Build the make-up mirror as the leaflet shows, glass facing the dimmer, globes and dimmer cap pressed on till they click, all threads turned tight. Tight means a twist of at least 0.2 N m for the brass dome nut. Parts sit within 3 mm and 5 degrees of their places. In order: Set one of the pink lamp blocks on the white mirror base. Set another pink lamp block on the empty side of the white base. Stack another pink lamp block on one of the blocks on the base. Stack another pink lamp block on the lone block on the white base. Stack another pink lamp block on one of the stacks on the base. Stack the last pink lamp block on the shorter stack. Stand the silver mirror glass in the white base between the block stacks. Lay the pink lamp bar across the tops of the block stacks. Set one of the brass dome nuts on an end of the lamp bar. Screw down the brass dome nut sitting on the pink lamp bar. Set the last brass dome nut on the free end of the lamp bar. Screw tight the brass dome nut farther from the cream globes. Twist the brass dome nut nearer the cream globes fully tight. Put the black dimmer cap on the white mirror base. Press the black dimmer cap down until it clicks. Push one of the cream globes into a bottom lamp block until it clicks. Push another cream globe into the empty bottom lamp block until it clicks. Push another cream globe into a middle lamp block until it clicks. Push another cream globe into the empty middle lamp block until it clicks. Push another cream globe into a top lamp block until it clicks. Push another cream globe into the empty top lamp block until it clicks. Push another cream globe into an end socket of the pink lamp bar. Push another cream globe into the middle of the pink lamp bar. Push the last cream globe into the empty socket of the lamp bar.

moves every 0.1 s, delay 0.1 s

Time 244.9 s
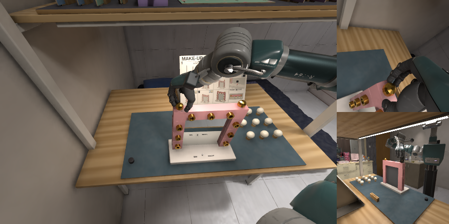C546 R513576332500600499427500569032t515523624i524570626m506570625r490540565l478540559e608534289 E483545

hold
Rt500503500i500496500m500497500
R499500499500502499500t500505500i500494500m500495500
R499500499500503499500i500493500m500495500
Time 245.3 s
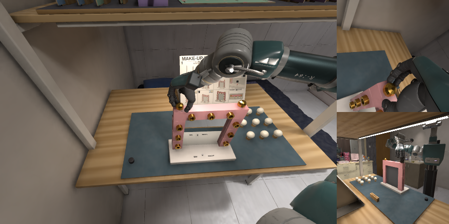C546 R513576332499600499427500568029t515524624i524569626m506569625r490540566l478540559e608534289 E483545

R499499499501503500500t500505500i500498499m500495500
R500499498501505500500t500504500m500499500
R500500497500516500500t500504500
R500500497500530499500t501504499i499494499m500496498
